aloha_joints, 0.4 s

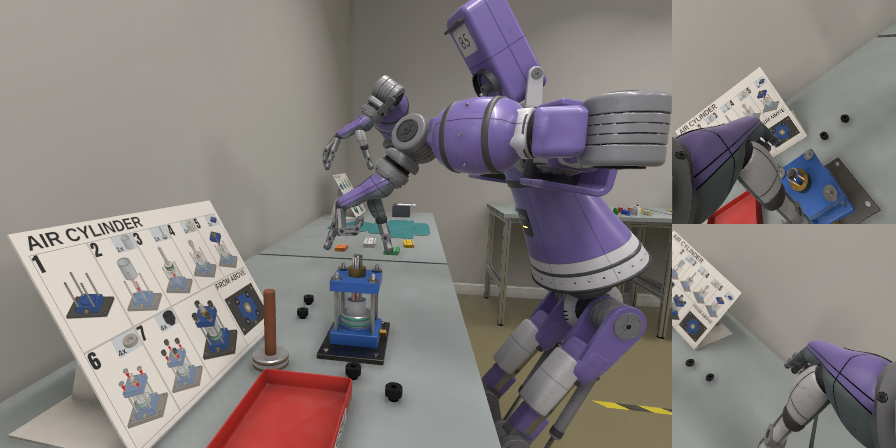R joints 124 37 -70 114 -110 101 -108, 496 -81 338, 0 0 -100, 100 0 0, 96, tips 15 -12 123, 21 106 124, 4 106 125, -13 107 122. L joints 125 79 -99 122 70 -59 39, 481 285 193, 0 0 -100, -98 17 0, 71, tips 15 11 123, 15 -105 124, 6 -44 74, -10 -40 66. Torso joints 435. Base. Camera 505 1025 350, 2 -99 -16, -100 -2 0
[2.185, 1.379, -1.724, 2.133, 1.213, -1.037, 0.685, 0.73, 0.015, 0.011, 0.123, 0.015, -0.105, 0.124, 0.006, -0.044, 0.074, -0.010, -0.040, 0.066, 2.167, 0.641, -1.222, 1.994, -1.918, 1.758, -1.892, 1.00, 0.015, -0.012, 0.123, 0.021, 0.106, 0.124, 0.004, 0.106, 0.125, -0.013, 0.107, 0.122, 0.435, 0.000, 0.000, 0.000]

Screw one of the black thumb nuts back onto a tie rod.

[2.134, 1.476, -1.715, 1.998, 1.330, -0.936, 0.405, 0.41, 0.015, -0.011, 0.125, 0.015, -0.085, 0.125, 0.006, -0.043, 0.074, -0.010, -0.041, 0.066, 2.167, 0.641, -1.222, 1.993, -1.918, 1.758, -1.892, 1.00, 0.015, -0.012, 0.123, 0.021, 0.106, 0.124, 0.004, 0.106, 0.125, -0.013, 0.107, 0.122, 0.435, 0.000, 0.000, 0.000]
